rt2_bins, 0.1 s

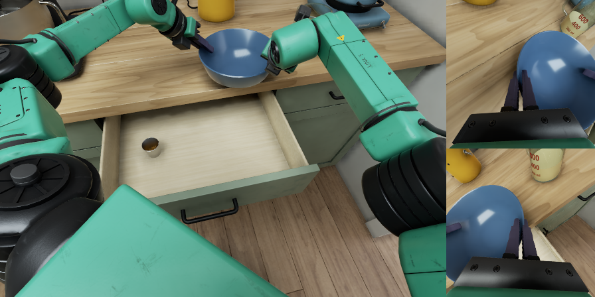R 628 204 980, 64 33 -69, 14 -94 -32, 5. L 595 400 973, 66 -15 -74, 15 -94 32, 5. Camera 111 40 1364, 45 29 -84, 54 -84 0

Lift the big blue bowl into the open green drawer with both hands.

0 128 128 128 128 128 128 251 128 128 128 128 128 128 254
